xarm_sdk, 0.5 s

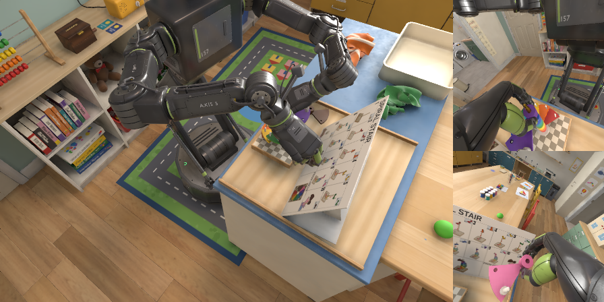R 609 -147 1099, -1 18 -98, 100 8 0, 23, tips 15 27 125, 24 65 126, 6 65 125, -10 43 56, -22 42 51. L 421 28 983, -27 14 -95, 47 88 -1, 22, tips 15 -27 124, 23 -63 125, 6 -65 125, -10 -43 56, -22 -42 51. Base. Camera 786 -518 1713, -43 33 -84, 67 74 -6
right.set_servo_cartesian([609.1, -146.6, 1099.1, 179.8, -10.1, 94.6])
right.set_gripper_position(201)
right.move_thumb(14.7, 27.3, 124.5)
right.move_index(24.1, 64.9, 125.6)
right.move_middle(6.1, 65.1, 124.8)
right.move_ring(-10.3, 43.0, 56.0)
right.move_little(-21.9, 41.8, 50.6)
left.set_servo_cartesian([420.9, 28.5, 983.3, -179.4, -17.7, 151.8])
left.set_gripper_position(196)
left.move_thumb(15.1, -26.5, 124.0)
left.move_index(23.1, -62.9, 125.2)
left.move_middle(6.3, -64.6, 125.2)
left.move_ring(-9.9, -42.7, 55.5)
left.move_little(-22.0, -42.0, 50.7)
base.move(0.0, 0.0, 0.0)

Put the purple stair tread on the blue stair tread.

right.set_servo_cartesian([609.1, -146.8, 1099.1, 179.9, -10.2, 94.6])
right.set_gripper_position(72)
right.move_thumb(16.1, 39.2, 121.6)
right.move_index(22.9, 58.5, 124.1)
right.move_middle(5.5, 59.9, 122.8)
right.move_ring(-10.7, 42.6, 55.6)
right.move_little(-21.4, 41.3, 51.4)
left.set_servo_cartesian([421.5, 28.2, 979.2, -179.2, -17.4, 152.7])
left.set_gripper_position(65)
left.move_thumb(15.7, -38.6, 121.0)
left.move_index(22.5, -57.4, 123.3)
left.move_middle(6.0, -57.8, 122.9)
left.move_ring(-10.0, -42.9, 55.2)
left.move_little(-21.6, -42.0, 50.7)
